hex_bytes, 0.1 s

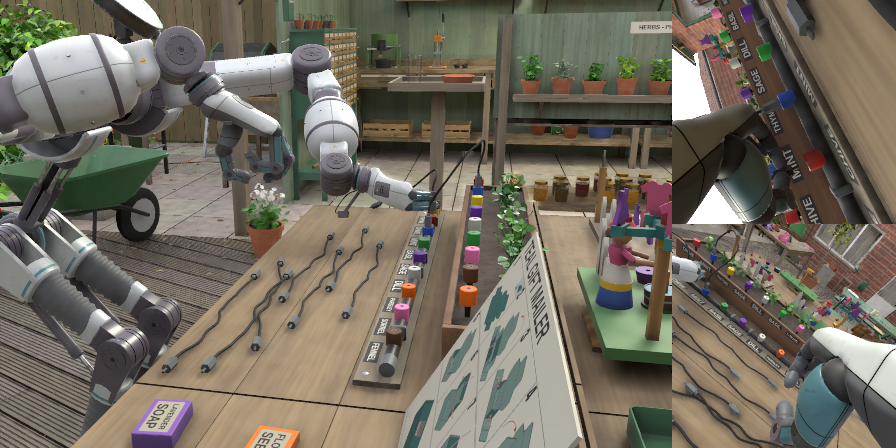R -145 262 1154, 0 100 -1, 100 0 -5, 10, tips 24 37 133, 26 80 135, 9 55 93. L 237 411 1589, 89 21 40, -41 1 91, 0, tips 24 -43 134, 27 -69 137, 9 -56 78. Base. Camera 499, 0 28 96, 100 1 0

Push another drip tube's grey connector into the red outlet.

800800800800800800EB18008008008008008008008008008127FF8078087FD805FFF7F480D80E7F47E980F800800800800800800
